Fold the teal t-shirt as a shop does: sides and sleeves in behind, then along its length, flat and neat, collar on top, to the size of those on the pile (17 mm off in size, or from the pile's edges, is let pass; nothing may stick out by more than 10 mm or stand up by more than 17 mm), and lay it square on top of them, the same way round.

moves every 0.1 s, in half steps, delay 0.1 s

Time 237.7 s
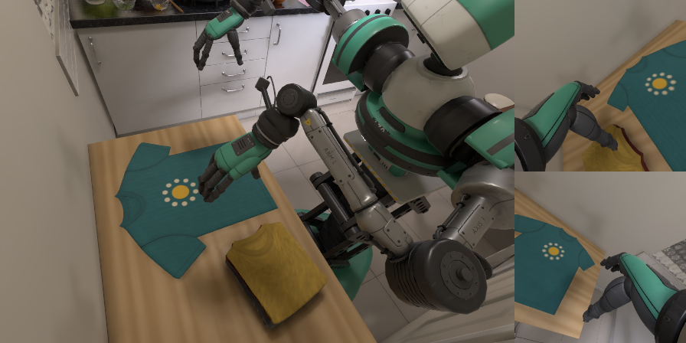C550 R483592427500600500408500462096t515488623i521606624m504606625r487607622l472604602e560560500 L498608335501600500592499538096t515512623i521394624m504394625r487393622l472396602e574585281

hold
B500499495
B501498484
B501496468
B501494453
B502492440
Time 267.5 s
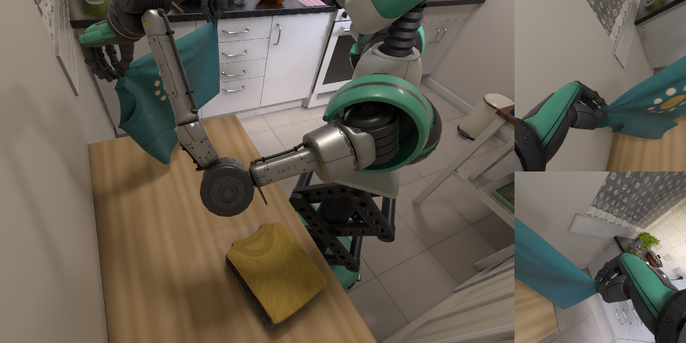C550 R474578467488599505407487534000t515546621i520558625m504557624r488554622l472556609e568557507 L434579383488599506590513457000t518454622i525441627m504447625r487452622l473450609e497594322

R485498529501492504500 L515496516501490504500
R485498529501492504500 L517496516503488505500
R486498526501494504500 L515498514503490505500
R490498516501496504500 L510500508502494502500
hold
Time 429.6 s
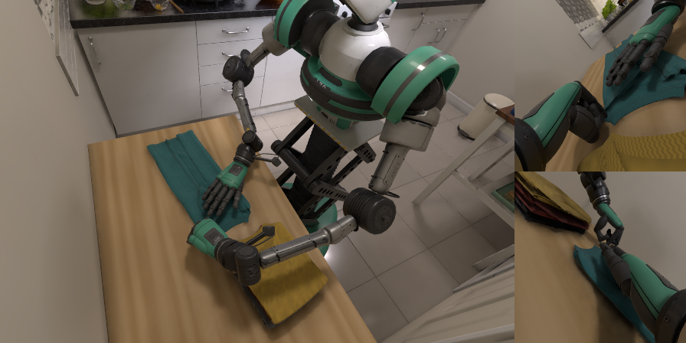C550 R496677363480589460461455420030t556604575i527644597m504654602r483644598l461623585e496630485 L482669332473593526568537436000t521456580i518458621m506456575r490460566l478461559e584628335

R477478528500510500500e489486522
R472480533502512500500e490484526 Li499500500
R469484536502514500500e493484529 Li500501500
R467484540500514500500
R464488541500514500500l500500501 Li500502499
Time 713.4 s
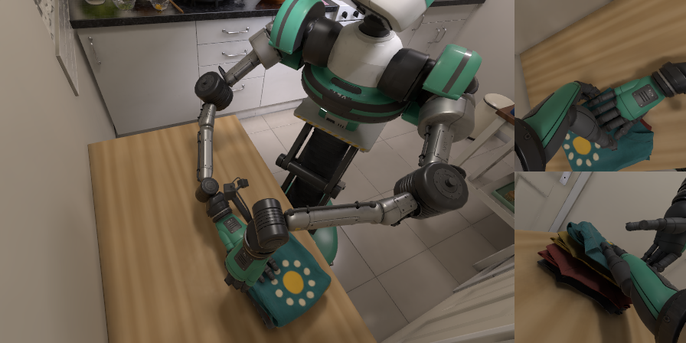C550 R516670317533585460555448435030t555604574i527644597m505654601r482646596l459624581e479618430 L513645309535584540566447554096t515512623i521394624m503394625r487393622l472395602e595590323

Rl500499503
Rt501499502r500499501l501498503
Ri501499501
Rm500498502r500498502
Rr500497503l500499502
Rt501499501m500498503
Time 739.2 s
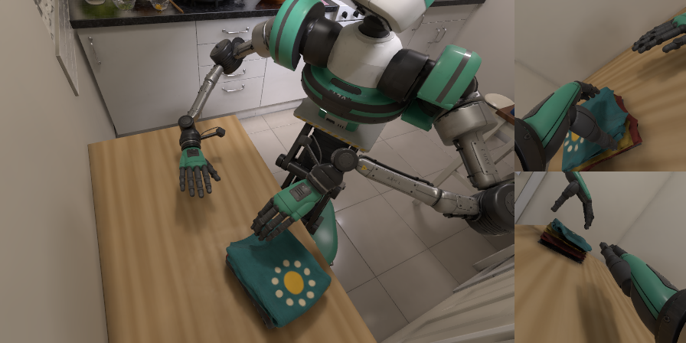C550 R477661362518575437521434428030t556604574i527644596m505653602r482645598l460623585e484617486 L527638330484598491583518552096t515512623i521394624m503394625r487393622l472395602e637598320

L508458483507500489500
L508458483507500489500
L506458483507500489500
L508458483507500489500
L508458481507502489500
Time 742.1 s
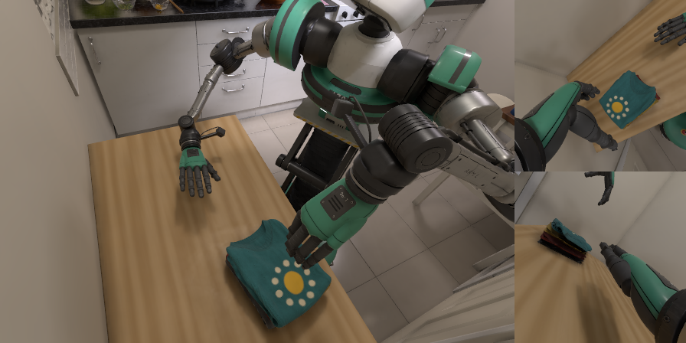C550 R477661362518575437521434428030t556604574i527644596m505653602r482645598l460623585e484617486 L539596303530594515585467541096t515512623i521394624m503394625r487393622l472395602e624573315

hold
hold
hold
hold
hold
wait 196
done
